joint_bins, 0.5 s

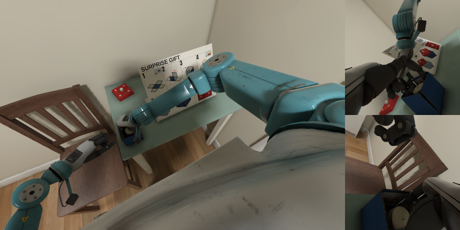R joints 74 19 -110 95 25 -42 67, 453 20 61, 5 4 -100, 74 66 7, 26, tips 15 18 124, 15 73 125, 6 45 63. L joints -5 28 -11 116 -109 46 130, 394 126 115, 28 -41 -86, -50 71 -50, 0, tips 64 -96 80, 22 -62 93, 5 -63 98. Torso joints 363. Base. Camera 112 -33 626, 48 -26 -84, -48 -88 0

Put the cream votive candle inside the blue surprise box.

118 125 128 116 120 134 128 32 127 118 130 127 138 130 128 128 128 128 128 128 128 128 128 128 0 128 128 128 128 128 128 128 128 128 128 128 128 128
